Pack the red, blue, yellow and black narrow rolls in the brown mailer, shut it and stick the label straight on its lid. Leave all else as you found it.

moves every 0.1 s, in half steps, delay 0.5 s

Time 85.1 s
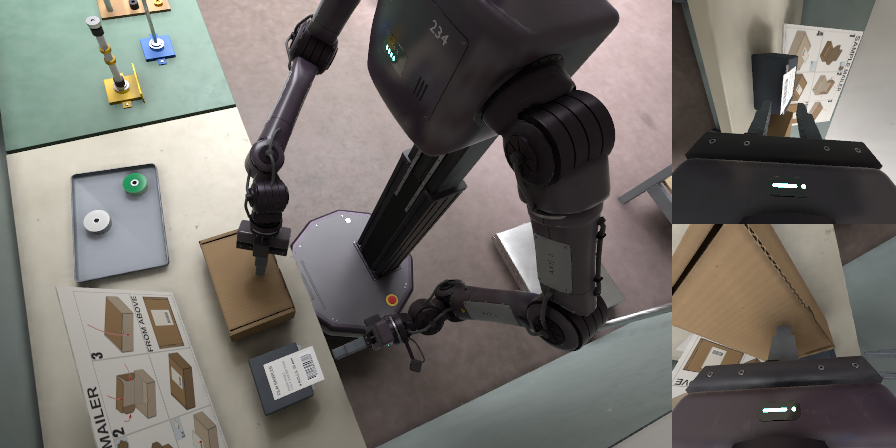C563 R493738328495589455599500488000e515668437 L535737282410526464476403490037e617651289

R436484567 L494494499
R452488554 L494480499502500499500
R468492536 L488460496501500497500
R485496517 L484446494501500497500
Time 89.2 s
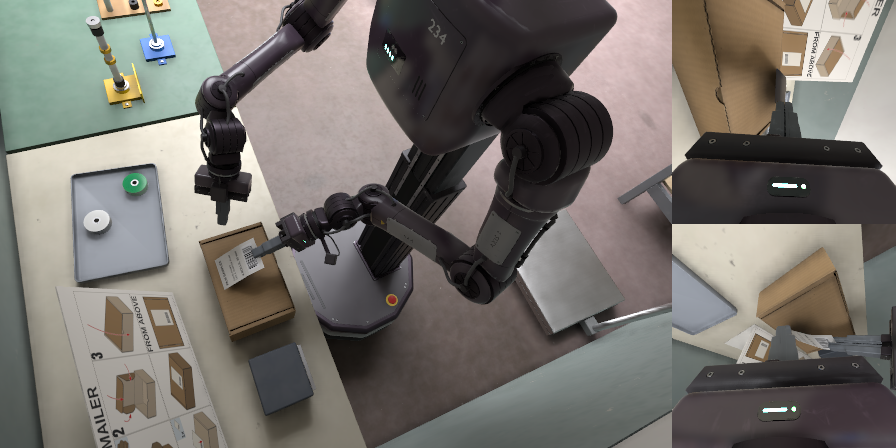C563 R470724351495589455599499488000e511665450 L489726334416539464464408484000e595668311

R514540481 L505524504
R505532497
R501520502 L502502503500500500513
R502510503 L502498503
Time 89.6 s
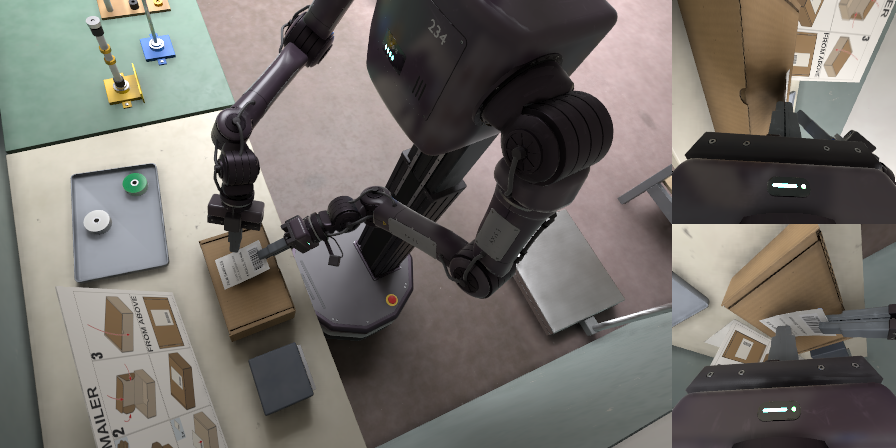C563 R477729338495589455599500489000e512667440 L491731335416540464464408484000e595669314

L501492502
L501490502
L502488503
R501506502 L505494504
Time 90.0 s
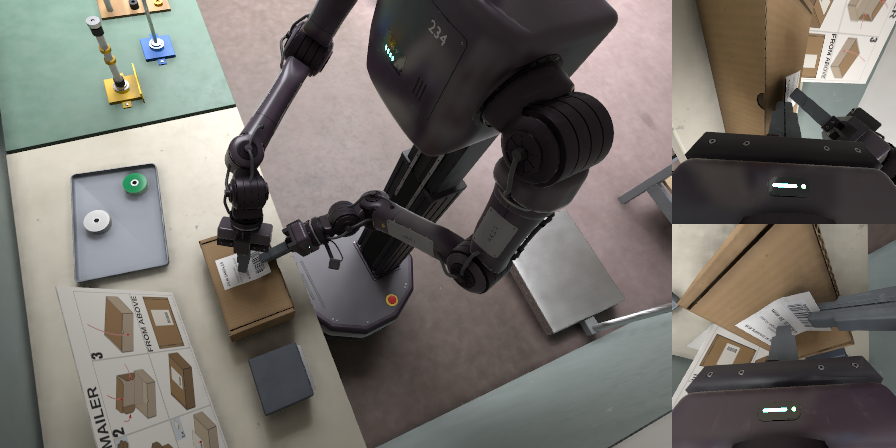C563 R482738329495589455599500489000e512668435 L492737335416539464464408484000e594670316

R501504502 L508496504
R498492501 L521490510
R492480498 L534482511499500498527
R476478490 L548472507501504494500
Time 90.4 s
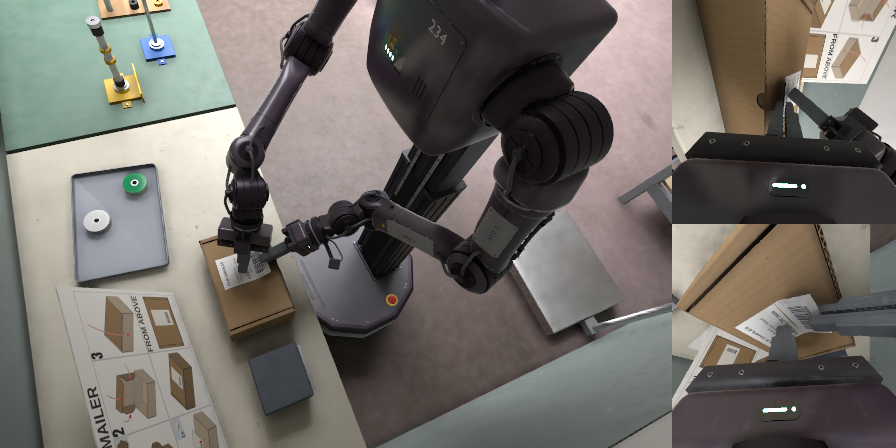C563 R482738329495589455599500489000e512668435 L492736335416540464464408484010e594670316

R464488483 L558462500503510491500e542476441
R467502483 L565454485506516484500e548458410
R475512488 L568446471507520478500
R487518494 L569442466507522474500
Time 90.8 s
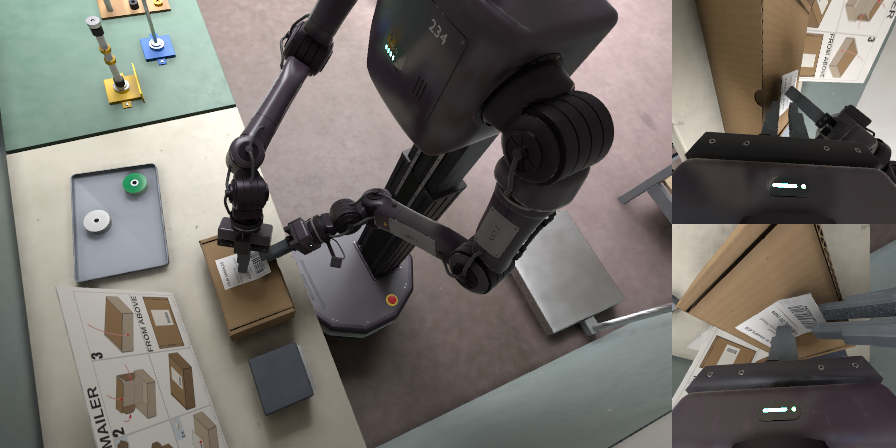C563 R482738329495589455599500489000e512668435 L494735336416540464464408484013e596669316

R497516499 L566444470508522476500
R502508503 L553456479507518481500
R503504505 L534470487504512488500
R506492506 L514486493
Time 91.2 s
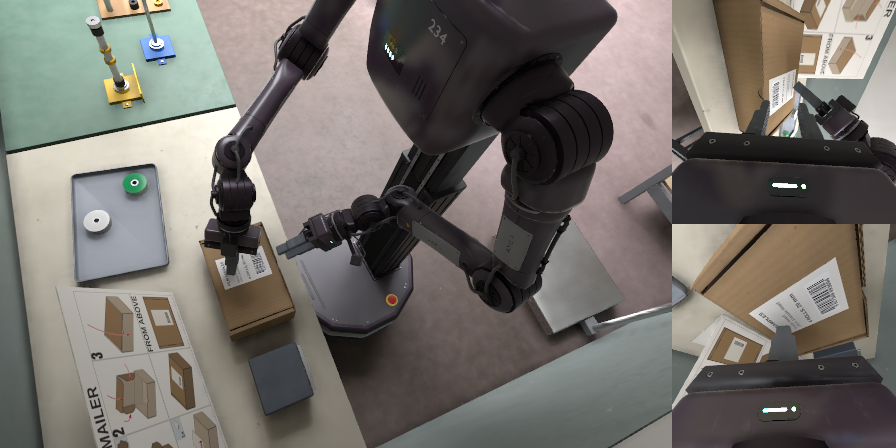C563 R475736326495589455599500489000e509667430 L506727336417547471455412484040e605664303

R513480508
R536476517 L501498504500500500500
R558486529
R569498535
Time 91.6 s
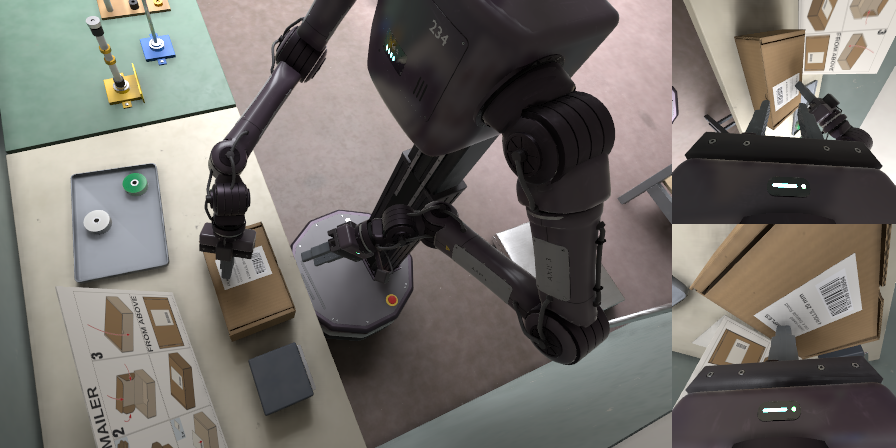C563 R473738325494589455599501489000e508666429 L520715329424563486438422488040e615646282

R570506533
R549514523
R526518514
R511518505
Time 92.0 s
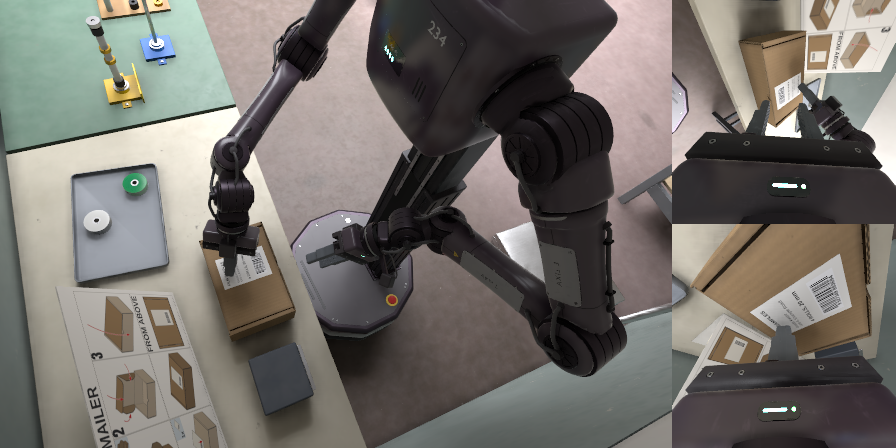C563 R477735327495589455599500489000e510667432 L521714328425565489436424489040e616643279

R502516503
R501508502
R502504503
R502488503
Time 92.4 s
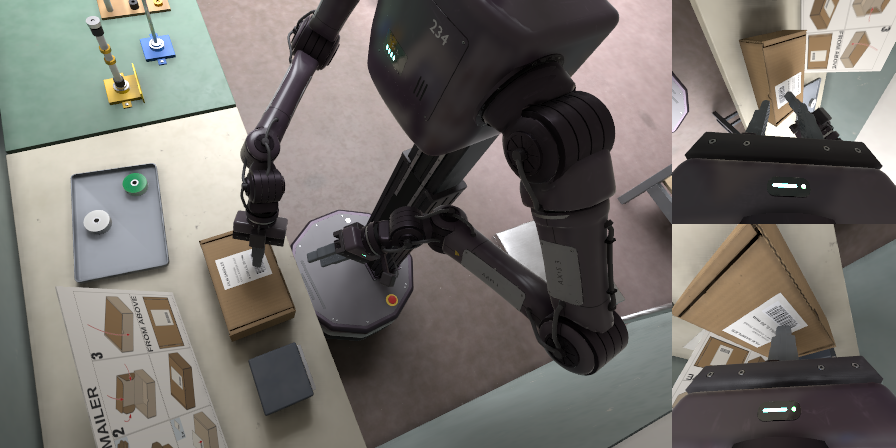C563 R491736333495589455599500489000e516668441 L522714328425565488436424489040e616643279

R503468508502500499540
R501446523
R504436545
R506440566
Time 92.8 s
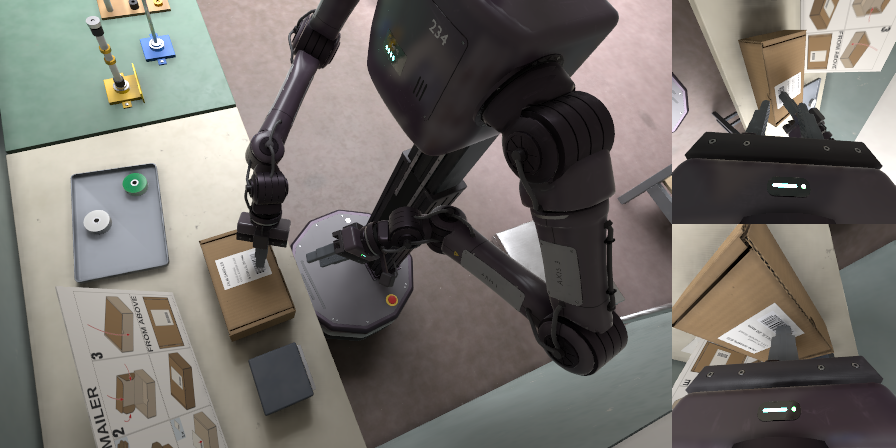C563 R492739333495589455599500489000e516668441 L522714328425565488436424489040e616643279

R506452580e511484567
R506460588
R506460588
R506460585500500500500
